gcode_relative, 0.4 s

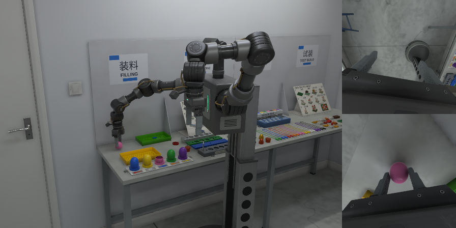R 585 -496 844, 0 0 -100, -44 -90 0, 49. L 358 523 1286, 0 0 -100, 0 -100 0, 110. Base. Camera 700 1577 1660, -23 -93 -28, -97 24 0

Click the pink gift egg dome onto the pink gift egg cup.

T1 G91 G1 X-32.9 Y43.6 Z34.1 A0.0 B0.3 C0.0 S46.2
